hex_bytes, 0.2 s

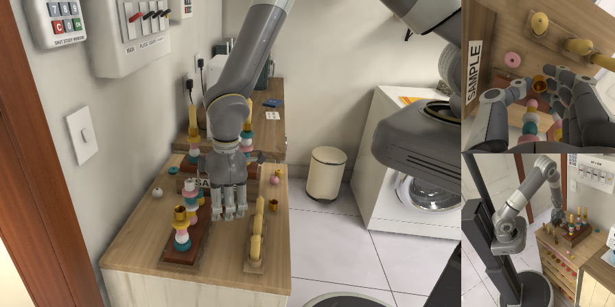R -6 487 588, 0 100 0, 22 0 -98, 24, tips 0 -22 175, 30 17 177, 0 25 179, -30 16 176. Base. Camera 564, 1 48 87, 100 -2 0

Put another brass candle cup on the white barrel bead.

7557DE5EB7FB80169EF06800800800800800800800800800800800800800800800
